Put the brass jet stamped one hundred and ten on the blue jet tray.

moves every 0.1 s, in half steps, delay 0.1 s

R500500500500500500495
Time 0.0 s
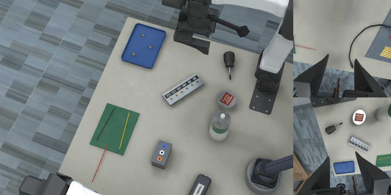C565 R536809436500600500465500406075 L454819309500600500466500406075

R494504494500504500500
R485508485500510500488
R471514473500520500500
R459522462500526500488
R451530456501532498500
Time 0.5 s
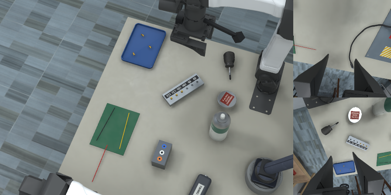C565 R533810432500600500457500410049 L454819309500600500466500406075

R446538453501536498488
R444544452498538499500
R444550452500540500487
R449554452501540498500
R452560454501540498496
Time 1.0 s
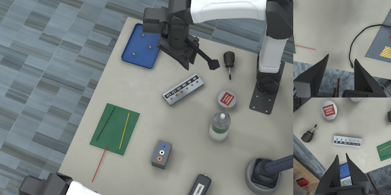C565 R519822420501600499430500429022 L454819309500600500466500406075

R459564458498538499500
R466564466498534499500
R475558475501526498500
R484550483501516498500
R491538488500508500500
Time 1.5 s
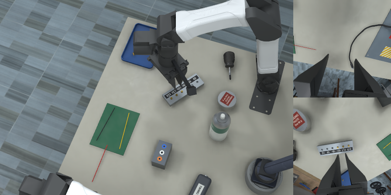C565 R512835412502600499415501448018 L454819309500600500466500406075

R496528495
R496518498
R498512499
hold
hold
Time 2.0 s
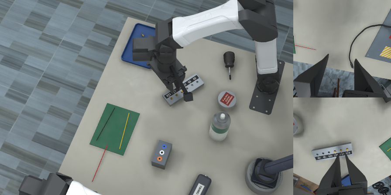C565 R511840412502600499414501449018 L454819309500600500466500406075

hold
R502506496
R505510496
R506514497
R505516498
R503516499
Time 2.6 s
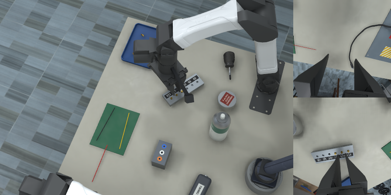C565 R512842411502600499414501449018 L454819309500600500466500406075

R501516498
R499514497
R498510499
hold
hold
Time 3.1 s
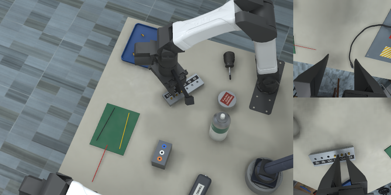C565 R512845411501600499414501449018 L454819309500600500466500406075

R501502498500500500482
hold
hold
hold
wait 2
R500492500
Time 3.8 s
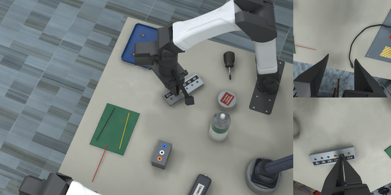C565 R512845411501600499414501448005 L454819309500600500466500406075

R499482502
R491468513
R482460529
R470462556
R461472581
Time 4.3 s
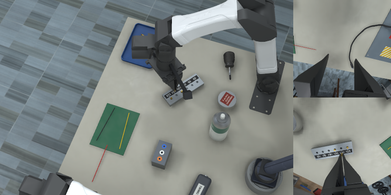C565 R509838417501600499414500449005 L454819309500600500466500406075

R453486600
R449496607
R449506602
R452512593
R461518577
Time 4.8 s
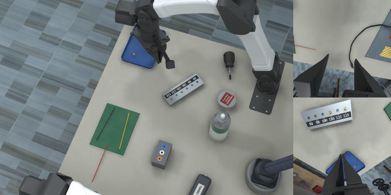C565 R498837438501600499414500449005 L454819309500600500466500406075

R470522561
R480520541
R488518526
R493512512
R497508505
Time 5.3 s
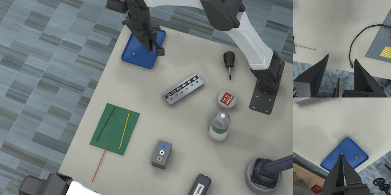C565 R492841449501600499414500449005 L454819309500600500466500406075

R498504504
hold
R499502502
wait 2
R500508500
R500516500
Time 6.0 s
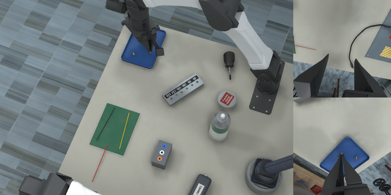C565 R492842450501600499414501449005 L454819309500600500466500406075

R503520499502500501500
R503520499
R502518501
R499512502502500501500
hold
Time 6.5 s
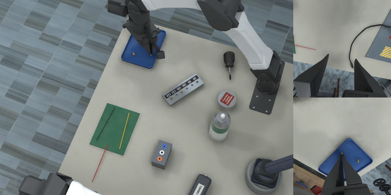C565 R492846449501600500414500449005 L454819309500600500466500406075

hold
R500504500500500500513
hold
hold
hold
R499500502
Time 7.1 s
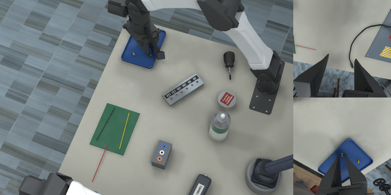C565 R492846449501600499414500449018 L454819309500600500466500406075

R499490502
R499478502502500501525
R499454502
R499434502500500500530
R497420501
R498422499500500500511
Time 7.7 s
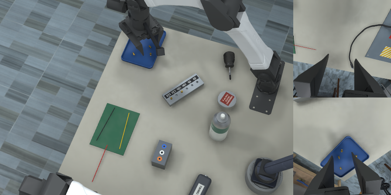C565 R492839450500600500414500449064 L454819309500600500466500406075

R499436502
R502456501
R500476500
R501490498
hold
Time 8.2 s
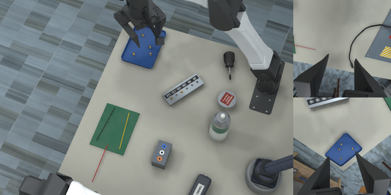C565 R492826450500600500414500449075 L454819309500600500466500406075

hold
hold
hold
hold
hold
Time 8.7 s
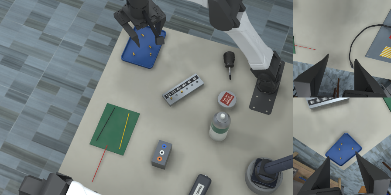C565 R492825450500600500414500449075 L454819309500600500466500406075

hold
hold
hold
hold
hold
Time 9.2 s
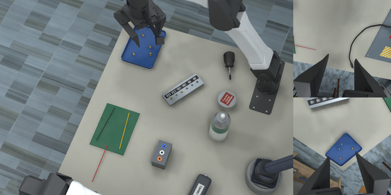C565 R492825450500600500414500449075 L454819309500600500466500406075

done
